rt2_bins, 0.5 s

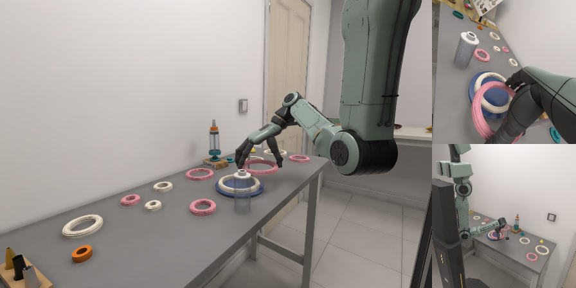R 386 -91 81, 4 4 -100, 68 73 6, 115, tips 20 -23 142, 27 129 147, 5 130 147, -16 123 145. Camera -10 541 329, 68 -70 -22, -72 -70 -3

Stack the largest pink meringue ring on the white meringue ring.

0 156 180 114 128 128 152 0 127 128 128 128 128 128 128 128 128 128 128 128
